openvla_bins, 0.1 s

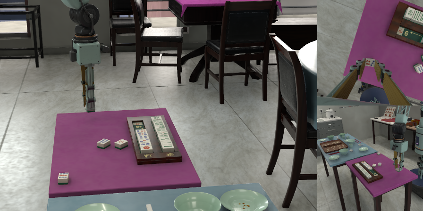R -268 -13 1979, 0 94 34, 34 32 -89, 37. Base. Camera 736, 0 -94 -34

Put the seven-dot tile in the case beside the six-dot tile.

140 130 120 128 153 137 41 128 128 128
